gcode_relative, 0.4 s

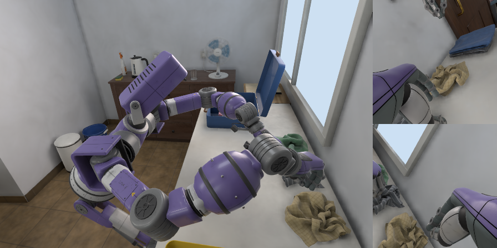R 695 -184 230, 21 15 -97, 79 55 26, 0, tips 13 44 122, 22 50 126, 3 51 126, -13 51 122. L 645 28 113, 16 -13 -98, -77 61 -20, 40, tips 15 -19 124, 21 -74 125, 4 -74 125, -13 -75 122. Base. Camera 507 -681 690, -23 84 -49, 97 22 -7

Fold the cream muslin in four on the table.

T1 M100 (middle) 0.0 -1.2 -0.1
T2 G91 G1 X0.0 Y0.0 Z0.0 A0.0 B0.0 C0.0 S40.4
M100 (base) 16.0 -13.3 0.0
